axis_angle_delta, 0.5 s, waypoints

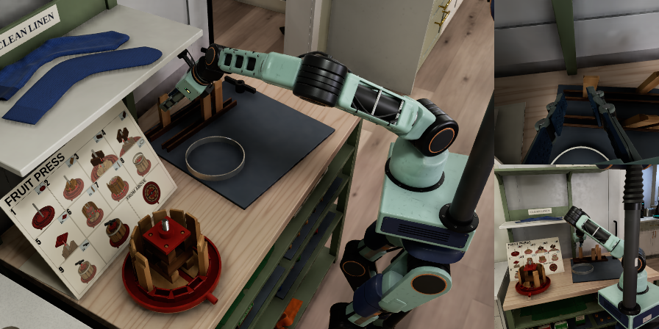R 731 -73 168, 65 -21 -73, -16 -98 14, 39. Base. Camera 155 1094 1108, 21 -70 -68, -96 -28 0

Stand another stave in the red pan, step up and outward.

position: 3.1 -4.0 -1.2; rotation: 0.31 -0.52 -0.80 18.6
base: 0.0 0.0 0.0
